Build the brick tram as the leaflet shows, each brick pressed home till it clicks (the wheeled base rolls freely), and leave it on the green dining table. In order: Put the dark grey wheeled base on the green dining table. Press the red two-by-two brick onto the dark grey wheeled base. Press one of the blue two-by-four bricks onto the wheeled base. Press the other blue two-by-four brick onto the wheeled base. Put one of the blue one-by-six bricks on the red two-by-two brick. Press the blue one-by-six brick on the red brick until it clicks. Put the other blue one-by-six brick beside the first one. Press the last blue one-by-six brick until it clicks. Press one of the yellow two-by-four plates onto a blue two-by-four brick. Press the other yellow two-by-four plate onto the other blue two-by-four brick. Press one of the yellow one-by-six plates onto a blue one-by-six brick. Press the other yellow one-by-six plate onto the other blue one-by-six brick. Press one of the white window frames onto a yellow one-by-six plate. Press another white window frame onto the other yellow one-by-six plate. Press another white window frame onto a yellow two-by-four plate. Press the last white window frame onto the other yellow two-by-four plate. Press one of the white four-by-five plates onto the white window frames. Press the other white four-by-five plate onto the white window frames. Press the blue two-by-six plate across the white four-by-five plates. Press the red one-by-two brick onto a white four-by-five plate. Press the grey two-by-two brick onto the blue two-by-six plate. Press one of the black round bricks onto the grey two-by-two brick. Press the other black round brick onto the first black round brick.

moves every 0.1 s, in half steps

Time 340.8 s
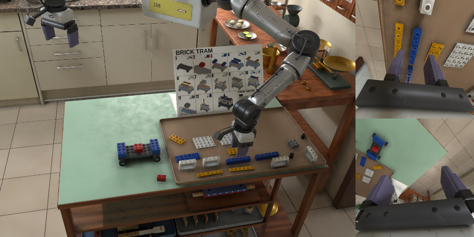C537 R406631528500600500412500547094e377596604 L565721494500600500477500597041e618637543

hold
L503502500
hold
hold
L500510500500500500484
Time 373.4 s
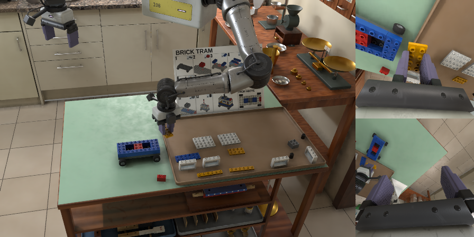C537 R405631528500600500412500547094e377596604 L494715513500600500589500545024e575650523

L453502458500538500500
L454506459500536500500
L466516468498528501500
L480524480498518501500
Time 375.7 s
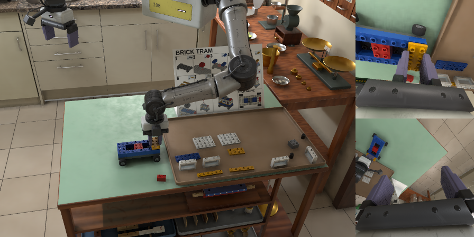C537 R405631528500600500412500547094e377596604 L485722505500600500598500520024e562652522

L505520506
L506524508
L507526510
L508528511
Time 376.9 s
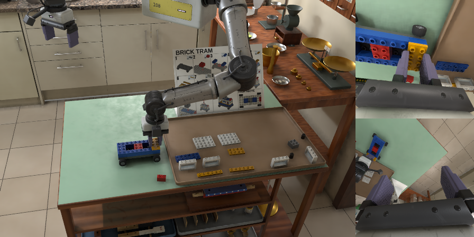C537 R405631528500600500412500547094e377596604 L485723505499600499598501520024e562653522

hold
hold
L501502502502498499540
L501502502502498499540
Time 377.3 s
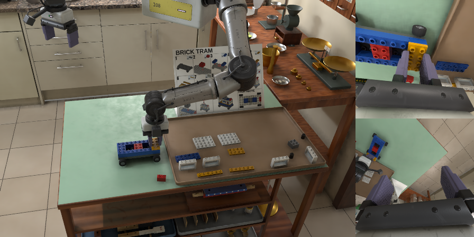C537 R405631528500600500412500547094e377596604 L485723505499600500598501520024e562653522

L500502500500500500540
L500502500500500500540
L500502500499500498540
L500500500499500498540
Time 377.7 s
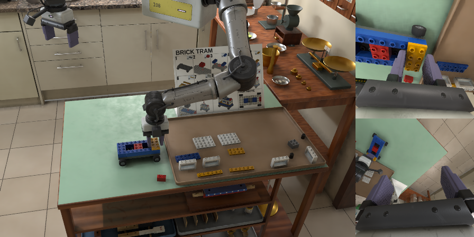C537 R406631528500600500412500547094e377596604 L485723505500600499598500520041e562653522

L500498500500500500533
hold
L500500500
hold
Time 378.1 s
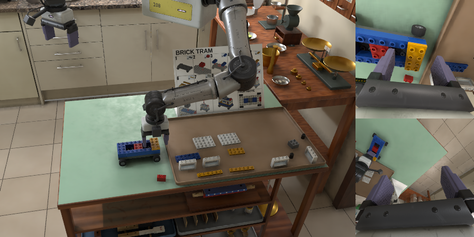C537 R405631528500600500412500547094e377596604 L485723505500600499598500520074e562653522

L500498500
L507482500e507484492
L520468500
L550468500
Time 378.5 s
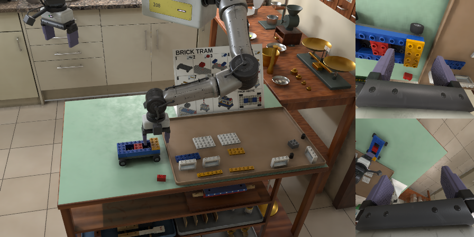C537 R405631528500600500412500547094e377596604 L487719505500600499598500520074e564650521

L582480506
L603490508
L609496506
L609498506
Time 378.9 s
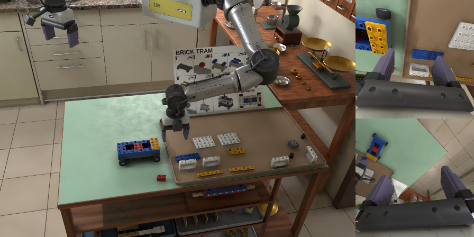C537 R406631528500600500412500547094e377596604 L507716506500600499598501520074e583646523

L611500505502502499500
L612500506
L611498505
L609498506
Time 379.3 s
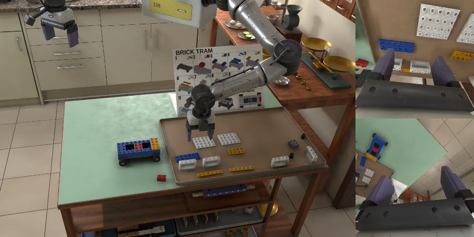C537 R405631528500600500412500547094e377596604 L530716507500600500598500519074e603639531

L609498506
L612500506
L609502506500502500500
L599508506
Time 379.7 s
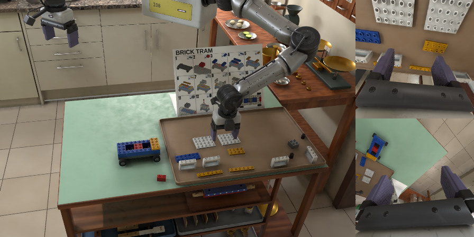C537 R405631528500600500412500547094e377596604 L554716508500600499598500519074e618631541

L581516505
L552526503
L526532501
L508522501
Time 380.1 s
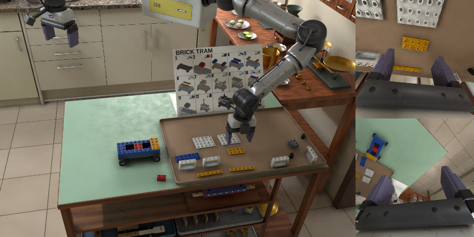C537 R406631528500600500412500547094e377596604 L566721509500600500598500518074e623628545

L500508500
hold
hold
L500514500
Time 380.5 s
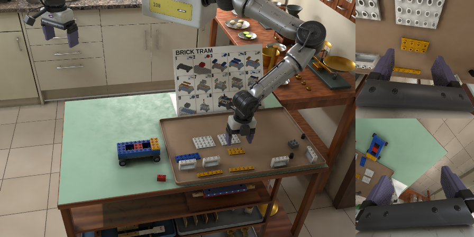C537 R405631528500600500412500547094e377596604 L566722509500600500598500518074e623629545

L500528500
L498538501
L498540501
L500536500e488512491
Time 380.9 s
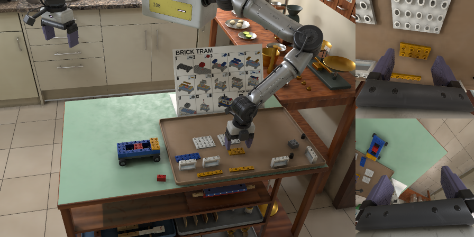C537 R405631528500600500412500547094e377596604 L566729509500600500598500518074e621632544

L500530500
L500520497
L500512500
hold
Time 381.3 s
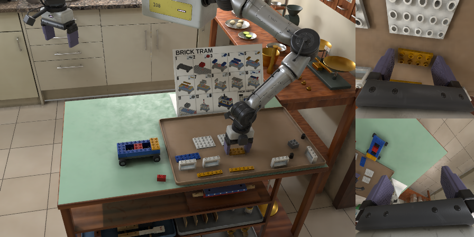C537 R405631528500600500412500547094e377596604 L566734509500600500598500518074e619634542

L500502500
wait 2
L500500500500500500460
L500500500500500500460
L500500500500500500460
hold
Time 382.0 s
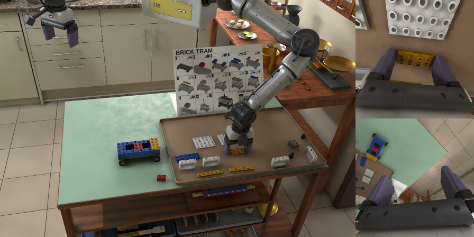C537 R405631528500600500412500547094e377596604 L566734509500600500598500518070e619634542

hold
L500498500500500500460
L500498500500500500460
L500500500500500500490
L500498500500500500490
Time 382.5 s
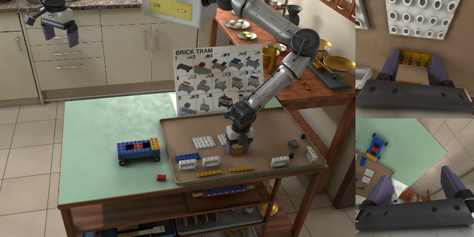C537 R405631528500600500412500547094e377596604 L566734509500600500598500518056e619634542

L497480500500500500490
L492460499500496500500
L469452496500486500500
L444454495500474500500
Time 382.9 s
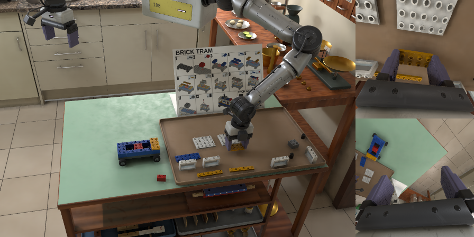C537 R406631528500600500412500547094e377596604 L564727509500600499597500523056e620632542

L421464491500466500500
L413474490500464500500
L408482491500464500500
L407486492500464500500
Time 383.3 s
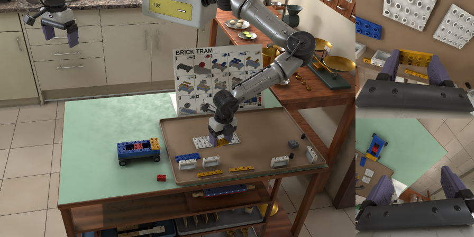C537 R405631528500600500412500547094e377596604 L546721507500600499588500547056e612636537

L407488492500464500500
L408488491500464500500e436524465
L408486491500464500500
L408486491500464500500
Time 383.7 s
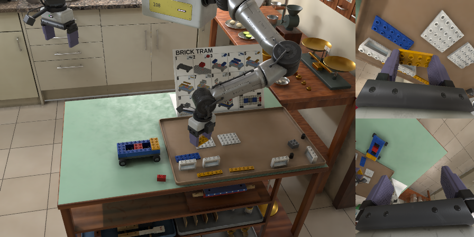C537 R405631528500600500412500547094e377596604 L526718505500600499573500569056e598642529

L407486492500464500500
L408486491500462500500
L408486491500462500500
L408486491500464500500
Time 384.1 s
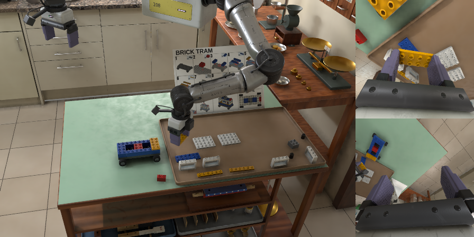C537 R405631528500600500412500547094e377596604 L507715503501600500551500586056e582648524

L407488492500464500500
L408488491498464501500
L408486491498464501500
L408486491500464500500e413504490
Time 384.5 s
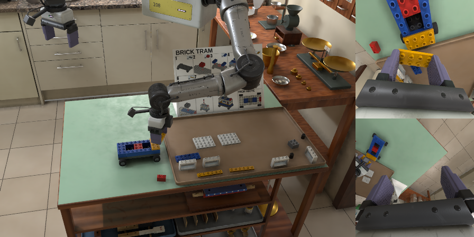C537 R405631528500600500412500547094e377596604 L487712502501600500526500597056e565652522

L408486491500464500500
L407486489498464501500
L408492491498464501500
L410500493500464500500
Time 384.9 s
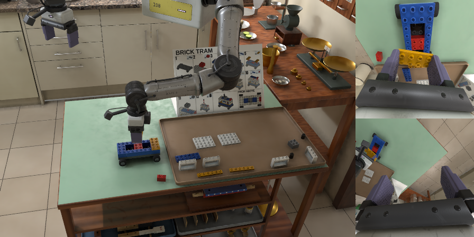C537 R405631528500600500412500547094e377596604 L467710500501600500499500600056e545652521

L420518493500468500500
L438534494498474501500
L466544498498484501500
L489542498
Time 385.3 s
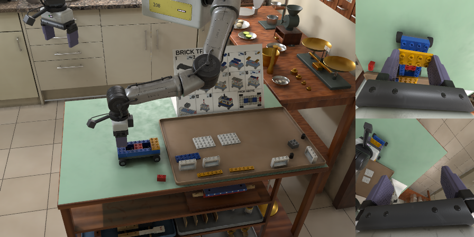C537 R405631528500600500412500547094e377596604 L454716499501600500480500598056e529655526

L500530497
L502518499
L500510500
L501506502
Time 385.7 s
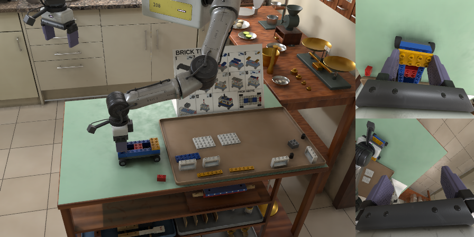C537 R405631528500600500412500547094e377596604 L454721498500600500480500598056e528657527

hold
hold
hold
L500502500
L500504500
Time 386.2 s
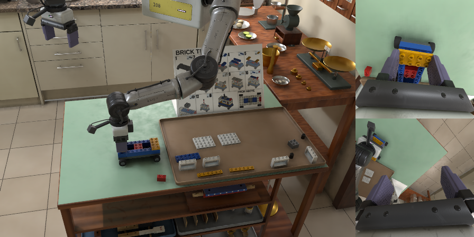C537 R405631528500600500412500547094e377596604 L454721498500600500480500598056e528657527

L500504500
L500504500
L500504500
L501506502
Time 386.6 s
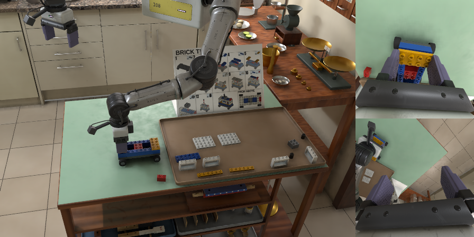C537 R405631528500600500412500547094e377596604 L454722498500600500480500598056e528657528

hold
hold
L504512505
L508520507
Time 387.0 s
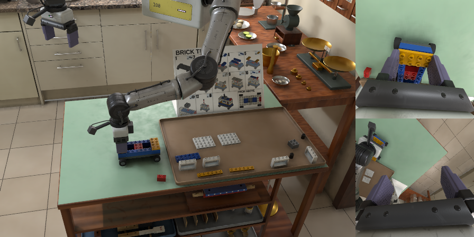C537 R405631528500600500412500547094e377596604 L454722498500600499480501598056e528657528

L509524508502500499500
L509526508
L508528511
L508526511
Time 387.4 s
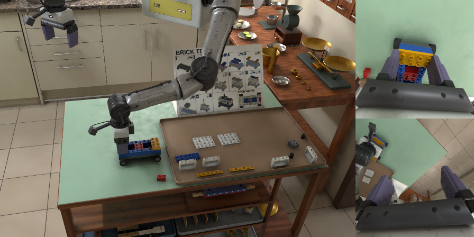C537 R405631527500600500412500547094e377596604 L454723499500600500480500598056e528658528

hold
hold
L503518508
L500510503
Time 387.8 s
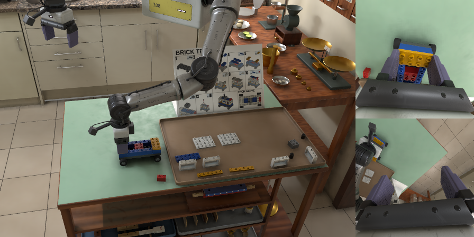C537 R405631528500600500412500547094e377597604 L454723499500600500480500598056e529658528

L498504501
L497500500
hold
hold
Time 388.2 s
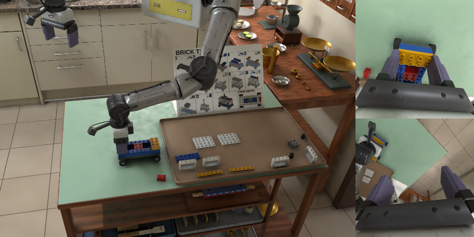C537 R405631528500600500412500547094e377596604 L454723498500600500480500598056e527658528

hold
hold
L500500500500500500511
hold
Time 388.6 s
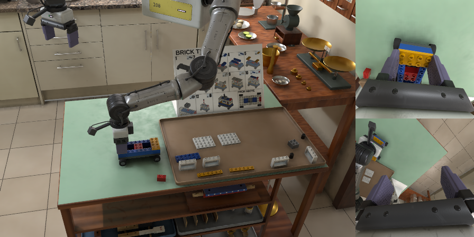C537 R405631528500600500412500547094e377596604 L454723498500600500480500598057e527658528

hold
hold
L503492500
L509476498e513486488
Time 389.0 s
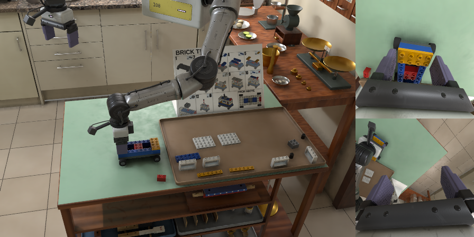C537 R405631528500600500412500547094e377596604 L454722499500600500480500598067e528657528

L527468492e533482480
L555472484
L581484482
L597492480
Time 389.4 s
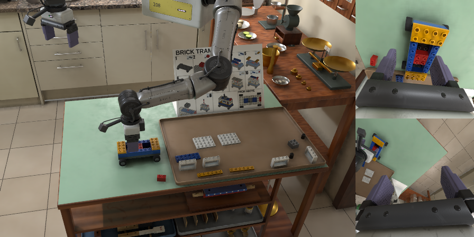C537 R406631528500600500412500547094e377596604 L467716495500600500480500598067e540655524

L600498477500498500500
L601500475
L601500475
L602498476e586484498
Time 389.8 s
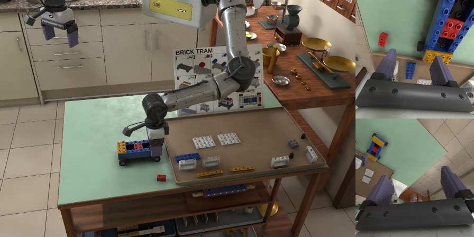C537 R405631528500600500412500547094e377596604 L489716490500600499479501598067e560654522

L602498476e586480501
L602500473502498499500
L601500475
L599500476
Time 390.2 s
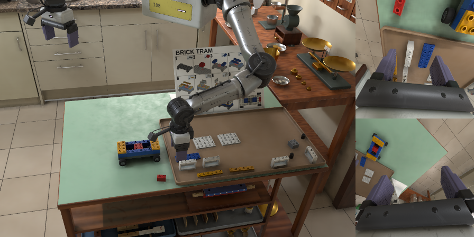C537 R405631528500600500412500547094e377596604 L510716485501600500478500598067e577650523

L600500477
L602500476
L595504477500498500500
L583512481
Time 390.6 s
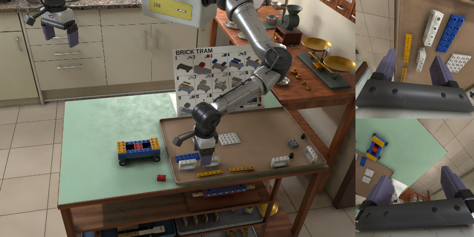C537 R406631528500600500412500547094e377596604 L531716480500600500478500597067e591647527

L562522486
L534530492
L512526496
L502514499
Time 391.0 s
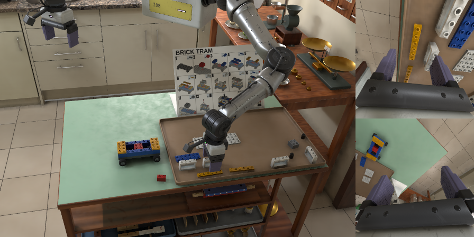C537 R405631528500600500412500547094e377596604 L537722478500600500478500597067e595647529

hold
hold
L500500500
L500502500500500500460
L500502500500500500460
